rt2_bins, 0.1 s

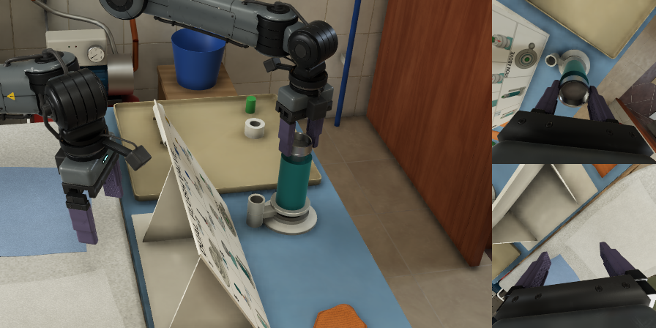R 464 -61 241, 6 13 -99, 37 -92 -10, 94. L 545 386 180, 0 0 -100, 35 94 0, 53. Base. Camera 1155 -758 1030, -44 69 -58, 81 58 8

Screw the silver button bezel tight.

0 128 128 128 128 128 128 0 127 128 127 130 128 118 139 128 128 128
